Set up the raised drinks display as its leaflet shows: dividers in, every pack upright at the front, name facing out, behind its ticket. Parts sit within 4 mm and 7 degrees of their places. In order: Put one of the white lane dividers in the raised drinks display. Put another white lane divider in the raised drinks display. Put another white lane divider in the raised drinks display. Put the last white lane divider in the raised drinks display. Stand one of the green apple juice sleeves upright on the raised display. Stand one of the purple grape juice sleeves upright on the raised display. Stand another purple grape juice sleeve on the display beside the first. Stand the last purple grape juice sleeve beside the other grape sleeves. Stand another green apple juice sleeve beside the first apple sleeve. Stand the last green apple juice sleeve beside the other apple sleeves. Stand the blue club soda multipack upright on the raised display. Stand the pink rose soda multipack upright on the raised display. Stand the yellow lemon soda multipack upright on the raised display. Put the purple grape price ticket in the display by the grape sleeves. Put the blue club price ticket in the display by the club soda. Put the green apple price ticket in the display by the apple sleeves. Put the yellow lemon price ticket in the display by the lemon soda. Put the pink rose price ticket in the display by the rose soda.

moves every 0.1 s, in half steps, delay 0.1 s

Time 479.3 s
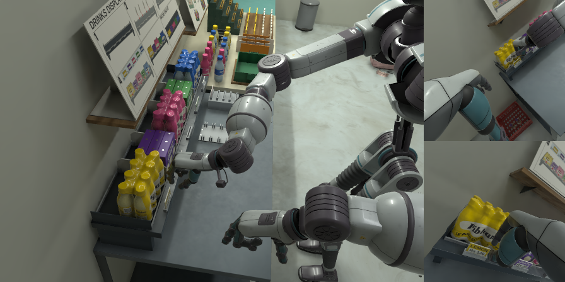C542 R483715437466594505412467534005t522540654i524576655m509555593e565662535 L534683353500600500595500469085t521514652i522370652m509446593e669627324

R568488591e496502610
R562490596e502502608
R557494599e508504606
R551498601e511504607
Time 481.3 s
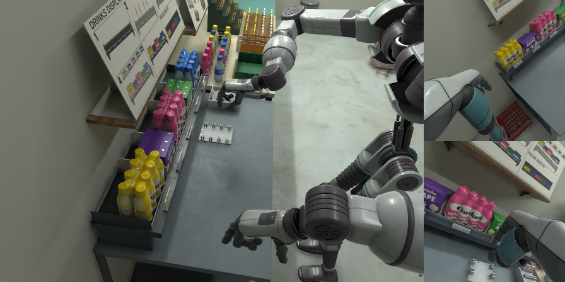C542 R523714549467594505412467533005t522540654i524576655m509555593e612651644 L534683354500600500595500469085t521514652i522370652m509446593e669627324

R506512613e591472564
R503508613e588468556
R503514613e586470550
R496512613e580470542
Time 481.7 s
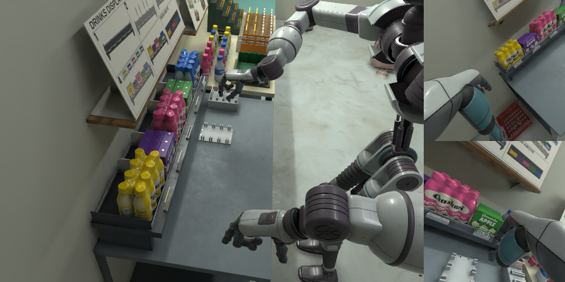C542 R525716573467594505412467533005t522540654i524576655m509555593e630645656 L534683354500600500595500469085t521514652i522370652m509446593e669627324

R493514612
R490518612
R486520612
R479520610e546480517
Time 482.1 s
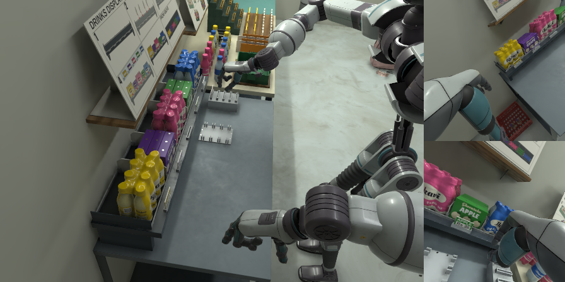C542 R523720598467594505412467533005t522540654i524576655m509555593e645641663 L534683354500600500595500469085t521514652i522370652m509446593e669627324

R472522607e532482512
R463524604e516490506
R459528595499500498500
R462538575
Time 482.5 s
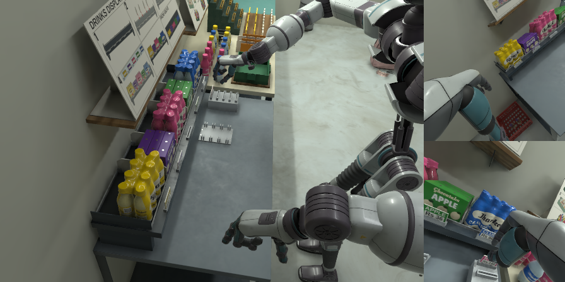C542 R516725620467594505411467533005t522540654i524576655m509555593e649638664 L534683354500600500595500469085t521514652i522370652m509446593e669627324

R472544554
R487548526500500503500
R497540507
R502524499
